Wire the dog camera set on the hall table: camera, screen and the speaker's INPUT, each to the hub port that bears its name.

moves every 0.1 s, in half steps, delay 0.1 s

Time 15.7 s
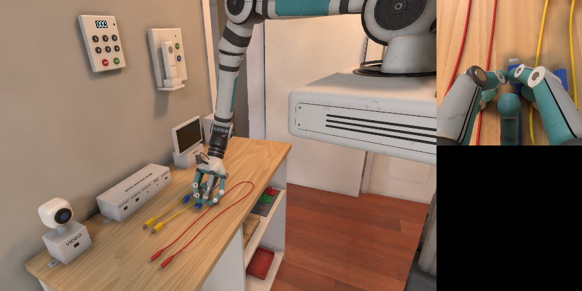C523 R472627426468577444480552583024t500486647i513494647m514520646r513483594l477492647e517484435

R496500499500492500500m501502501l496500501
R490500498500488500500i500501500m500502502
R486502497500486500500m500501502
R486502497500486500500m500500502l498502500
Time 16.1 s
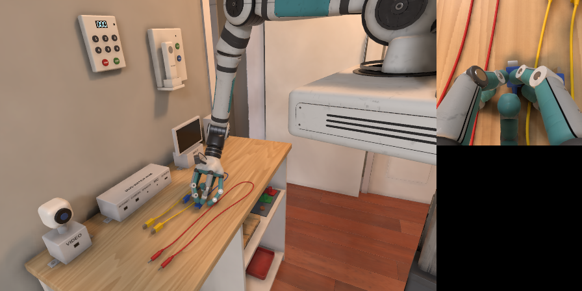C523 R471627426472577442474552581024t500486647i513495646m514520647r513483594l475491647e517485434

R491502496l499504500
Rm501502502l501506499
hold
hold
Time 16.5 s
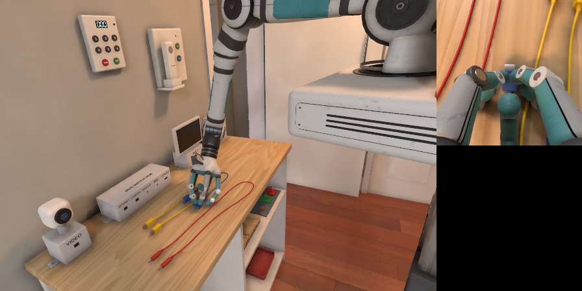C523 R469627425475577441471552580023t500486647i513496646m514518647r513483594l476492646e515486433

R500502500500498502500
R498504500
hold
hold
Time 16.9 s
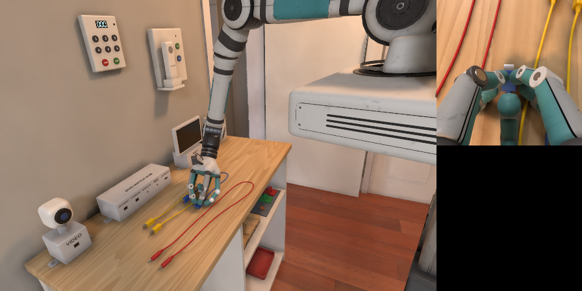C523 R469628426475576440469552580022t500486647i513496646m513517647r513483594l478493646e515487433

hold
R501504496
R501504496500502500500
hold
R501506496
hold
Rm501505500l498499502
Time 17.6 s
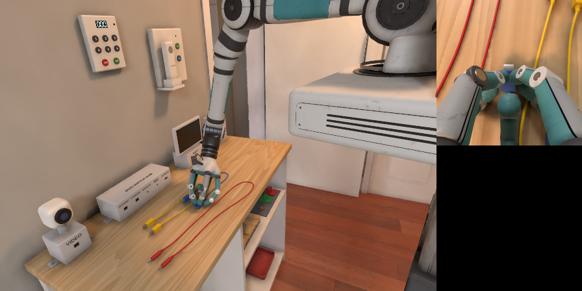C523 R469628426475576441470552580022t500486647i513496646m514516647r513483594l479493645e515487433

R501504496m502508499l496498503
Rm502511499l494497504
Rm502513500l491498505
Rm502514503l488499505
Rm501511505l486501505
